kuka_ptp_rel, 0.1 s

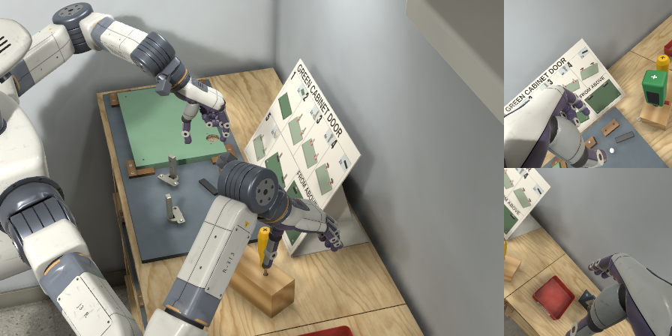R joints 9 83 28 115 84 -92 22, 435 -448 346, 0 0 -100, 100 0 0, 96, tips 15 -12 123, 21 106 124, 4 106 125, -13 107 122, -28 104 102. L joints 94 31 -78 114 70 -79 60, 502 1 282, -4 -8 -100, -90 43 0, 42, tips 15 -4 125, 15 -79 125, 6 -44 74, -10 -40 66, -21 -39 60. Torso joints 700. Base. Camera -156 -1297 1328, 40 68 -61, 86 -51 0

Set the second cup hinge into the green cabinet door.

R: PTP_REL {A1 -0.09, A2 -0.15, A3 -0.04, A4 0.18, A5 -0.19, A6 0.04, A7 0.09}
L: PTP_REL {A1 -2.78, A2 3.23, A3 -0.09, A4 0.25, A5 4.07, A6 5.02, A7 -9.65}
L: GRIP(31.3)
L: SET_thumb({thumb_x 0.0, thumb_y -3.0, thumb_z 0.5})
L: SET_index({index_x 0.0, index_y 3.1, index_z 0.3})
SET_torso({t1 1.5})
